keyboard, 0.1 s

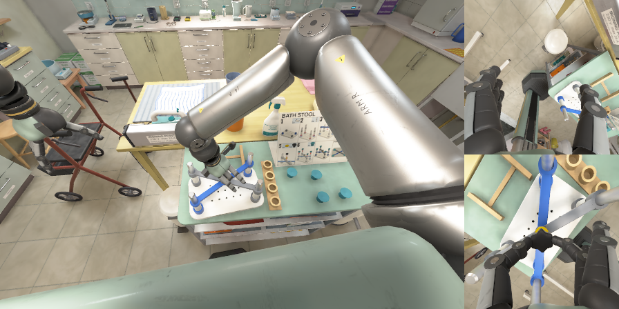R -35 566 325, 18 96 20, 74 -1 -67, 29, tips 0 -24 144, 23 87 141, 0 23 146, -23 78 145. L -495 399 312, 0 100 -1, 64 1 77, 126, tips 0 76 145, 23 -74 147, 0 -74 147, -23 -74 147. Base. Camera 764, 0 80 59, 100 0 0

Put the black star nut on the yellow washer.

R> x15
